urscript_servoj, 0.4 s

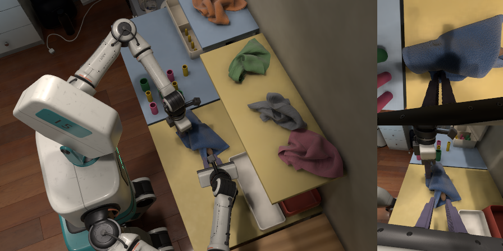R joints 86 50 -97 112 108 -41 -34, 437 -31 122, 7 71 -70, 99 -10 -1, 30. L joints 102 38 -123 117 -93 63 -92, 385 166 16, 0 0 -100, 20 -98 0, 8. Torso joints 302. Base. Camera 267 -600 1515, 9 46 -88, 93 -35 -9
servoj([1.5033, 0.8746, -1.6932, 1.9487, 1.8854, -0.7205, -0.5965]) # right
rq_move(196) # right
servoj([1.7876, 0.6677, -2.1486, 2.0333, -1.6148, 1.1032, -1.6110]) # left
rq_move(240) # left
set_torso([0.302])
set_base([0.000, 0.000, 0.0000])

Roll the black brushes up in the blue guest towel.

servoj([1.5031, 0.8742, -1.6929, 1.9477, 1.8862, -0.7209, -0.5972]) # right
servoj([1.8892, 0.7187, -2.1359, 2.1214, -1.5814, 1.1427, -1.6022]) # left
rq_move(242) # left
set_base([0.000, 0.000, -0.0003])
